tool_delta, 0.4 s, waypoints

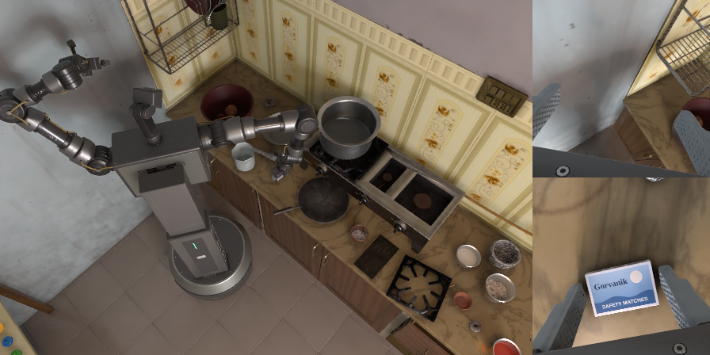R -47 1876 1128, -19 96 22, 76 0 65, 70. L -810 1177 1285, -6 66 75, 100 0 8, 110. Base. Camera 2692, -5 86 51, 100 6 0

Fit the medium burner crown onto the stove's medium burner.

R516500447 L500500500 B500500500
